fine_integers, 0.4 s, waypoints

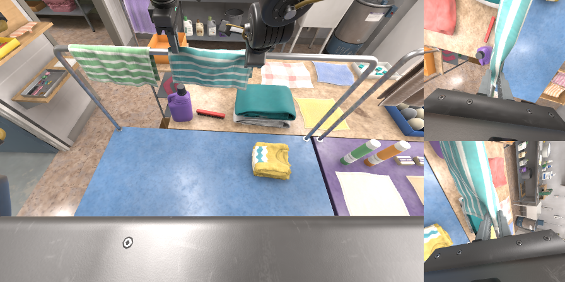R 620 -120 1344, 73 -4 -68, 68 -4 74, 16. L 647 116 1350, 16 -1 -99, -99 6 -16, 15. Base. Head 0 58. Camera 118 0 1625, 53 0 -85, 0 -100 0
61993,-11958,134373,17756,16749,7332,1565,64695,11604,135019,-20697,22078,-1754,1476,0,0,0,-14,10135

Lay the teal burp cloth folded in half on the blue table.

61947,-11962,134491,17791,16753,7327,1017,64665,11622,135153,-20697,22083,-1751,845,5,0,-3,-3,10131
